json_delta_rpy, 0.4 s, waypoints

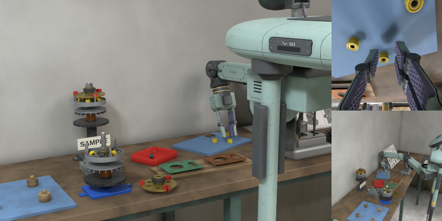R 757 -269 843, -35 7 -93, -19 -98 0, 27. Base. Camera -822 1003 1377, 83 -52 -21, -54 -84 -3

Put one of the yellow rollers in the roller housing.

{"arm": {"position": {"x": -4.0, "y": 2.6, "z": 8.1}, "rotation": {"roll": -1.4, "pitch": -7.2, "yaw": 31.6}}}
